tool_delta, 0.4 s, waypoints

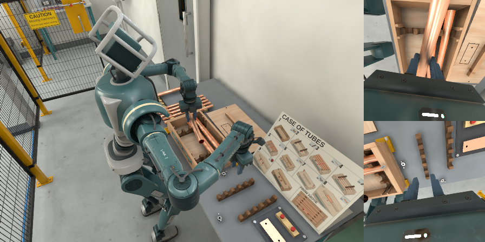R 162 757 554, -1 100 -1, 43 0 -90, 31. L -13 781 909, 0 100 1, 97 0 25, 27. Base. Camera 941, -5 66 75, 100 8 0

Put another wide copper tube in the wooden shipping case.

R500500500500500500500 L439501535500499479490 B500500500
